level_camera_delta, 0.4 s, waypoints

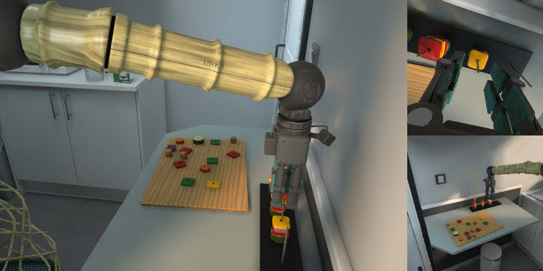R 170 393 552, 0 100 1, -16 1 -99, 41. Camera 525, 0 43 90, 100 -1 0

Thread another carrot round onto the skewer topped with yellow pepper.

R464462564500500500498
